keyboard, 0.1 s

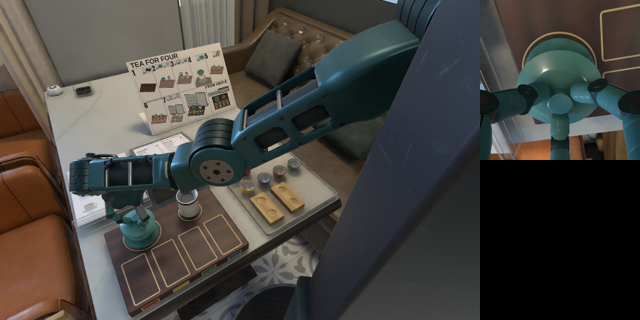R -268 612 418, 0 100 0, -12 0 -99, 25, tips 0 -21 152, 18 10 152, -18 10 152. Base. Camera 726, 1 69 72, 100 -2 0

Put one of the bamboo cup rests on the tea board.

> a1 r11
